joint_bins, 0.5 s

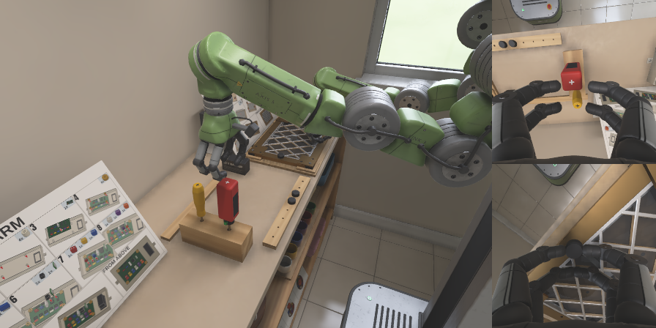R joints 14 -15 68 45 42 -121 -17, 489 -298 37, 0 0 -100, 71 71 0, 19, tips 18 -17 131, 18 18 131, -18 6 130, -18 -6 130. L joints 14 17 81 18 113 157 1, 569 322 265, 0 0 -100, 12 99 0, 36, tips 19 26 131, 18 -26 131, -18 -26 131, -18 26 131. Torso joints 792. Base. Camera 259 820 676, 37 -74 -56, -90 -44 -3

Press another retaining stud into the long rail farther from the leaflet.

128 129 125 128 126 132 126 9 128 133 124 128 120 122 128 121 122 128 135 122 128 128 128 128 128 128 128 73 128 128 128 128 128 128 128 128 128 128 128 128 128 128 128 128
